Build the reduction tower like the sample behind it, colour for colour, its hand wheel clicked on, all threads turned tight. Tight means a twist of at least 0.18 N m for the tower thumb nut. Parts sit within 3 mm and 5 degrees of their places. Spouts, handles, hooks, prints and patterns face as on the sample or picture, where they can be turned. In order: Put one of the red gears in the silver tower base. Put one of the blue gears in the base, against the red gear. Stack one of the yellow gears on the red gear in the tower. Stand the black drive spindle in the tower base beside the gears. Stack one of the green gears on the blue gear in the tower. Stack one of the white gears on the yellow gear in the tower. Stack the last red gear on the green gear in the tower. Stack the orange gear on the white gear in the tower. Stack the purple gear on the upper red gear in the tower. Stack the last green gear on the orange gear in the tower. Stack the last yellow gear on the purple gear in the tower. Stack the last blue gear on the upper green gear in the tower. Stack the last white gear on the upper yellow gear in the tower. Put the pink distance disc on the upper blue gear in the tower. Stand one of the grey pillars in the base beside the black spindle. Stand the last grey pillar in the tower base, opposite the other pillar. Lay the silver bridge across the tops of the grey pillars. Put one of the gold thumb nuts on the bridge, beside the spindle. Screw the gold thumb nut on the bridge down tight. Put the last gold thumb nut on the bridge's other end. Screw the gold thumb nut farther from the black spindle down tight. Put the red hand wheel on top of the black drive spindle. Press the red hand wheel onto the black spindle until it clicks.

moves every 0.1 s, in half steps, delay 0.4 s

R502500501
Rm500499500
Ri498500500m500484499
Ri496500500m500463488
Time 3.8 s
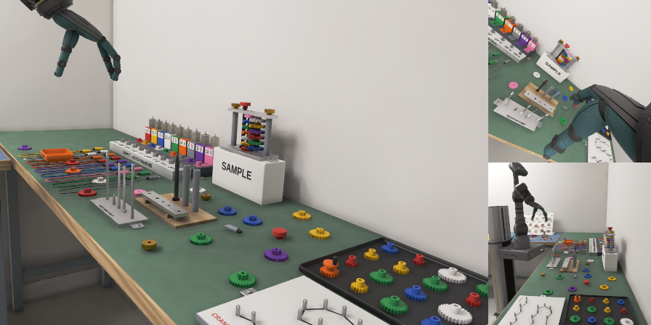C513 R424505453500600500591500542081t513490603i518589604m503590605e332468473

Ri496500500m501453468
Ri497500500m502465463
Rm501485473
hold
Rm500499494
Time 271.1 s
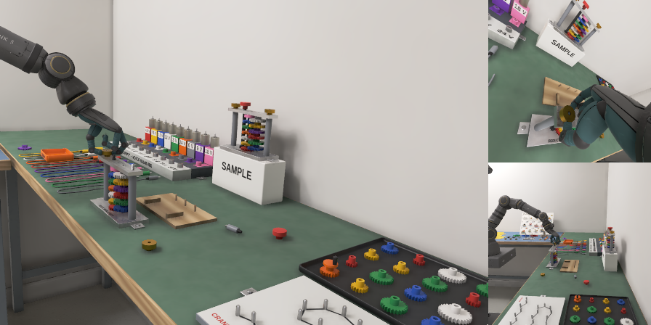C513 R424553485500600500600500500009t509524590i515553590m505538552e333480447

R502498510500516500500
R502498514500532500500
R501498516501554498500
R501498516501568498500
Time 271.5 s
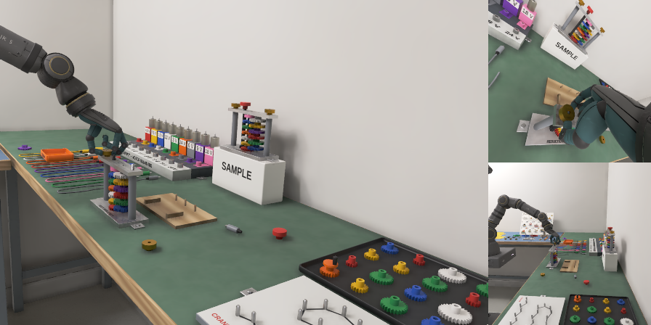C513 R424553485499600500600501510008t511525589i515553590m505538552e334478444

R502498514501566498500
R502498514500554500500
R502498517500532500500t509519490i503484491
hold
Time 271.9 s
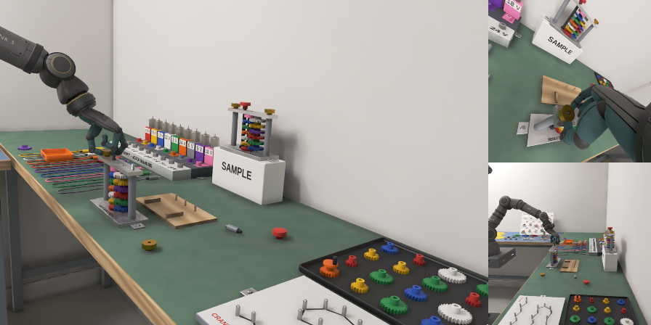C513 R424553485499600500600501493007t509526590i515553590m505538552e333481449

hold
Rt510516493i502486493
Rt510513495i502488495
Rt509511495i501490495
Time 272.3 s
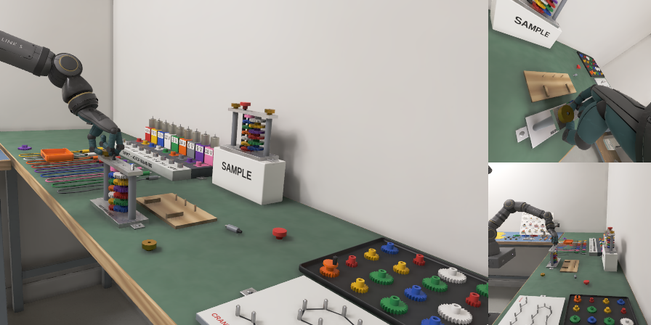C513 R423553485499600500592501460004t507528588i516551589m505538552e332487457

R501498519t508506497i500494497m500500502
R502496517t507496500i499504500m500500505
Rt507489502i499511501m500499508
Rt509488502i499511501m500499507
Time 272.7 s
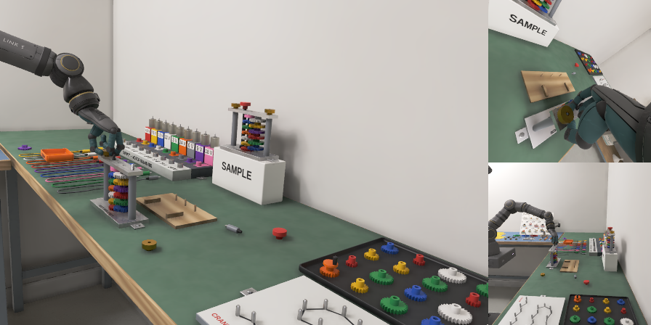C513 R424553484499600500591501458002t505530589i516550590m505538552e332488457

Rt511489502i499509501
R502500501t507494499i499504500m500500503
Rt502499499i500501500
Rt499502499i500499500m500500501
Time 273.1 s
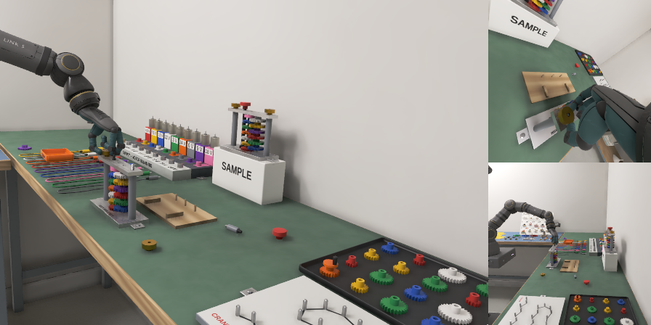C513 R424553485499600500591501458009t504524590i515555591m505537557e332488457

hold
hold
hold
R502500501500484500500
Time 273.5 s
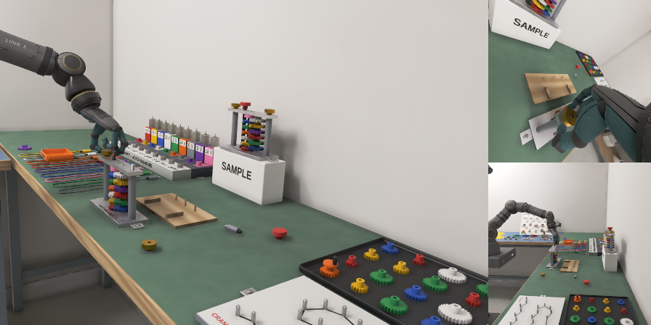C513 R424553487500600500591500459023t515514591i514563592m505536562e332488458

R502500501500464500500
R502500501500438500500
R501498498500420500500
R501500498502410501500
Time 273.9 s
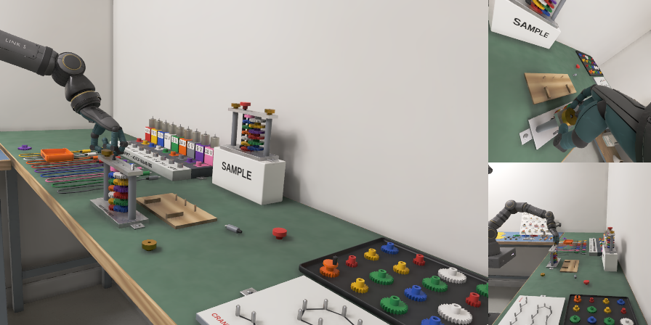C513 R424553487499600500591500459021t514516590i514562592m505536563e332488457

R500498500502408501500
R502498501501422498500
R502496501501440498500
R503498499501464498500
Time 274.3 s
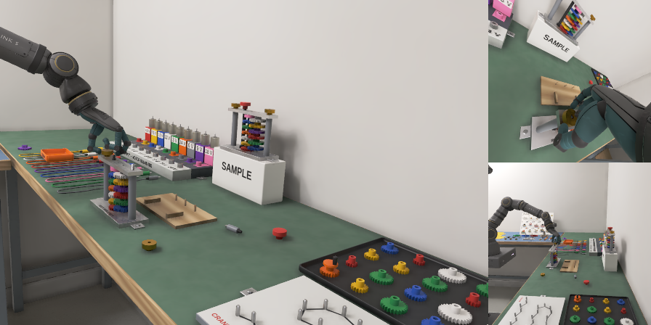C513 R424553487499600499600501497021t514516590i514562592m505536563e333482451

R501498498
hold
hold
hold
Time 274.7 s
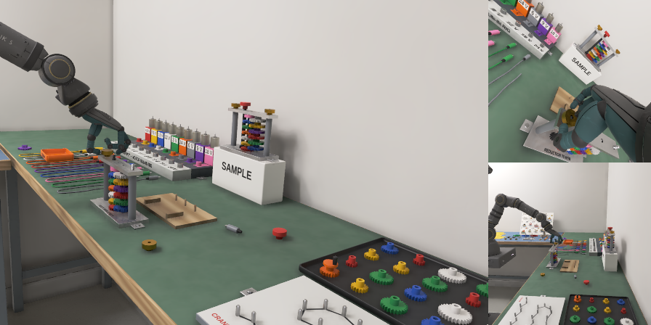C513 R424553487500600500591500541021t514516590i514562592m505536563e339476438

R502500496t500502500i500497500
R502502496501500503500t501508500i501491500
Rt501511500i501489500
Rt500503499i500497498m500500499
R503500499t501509496i502494495m500500497
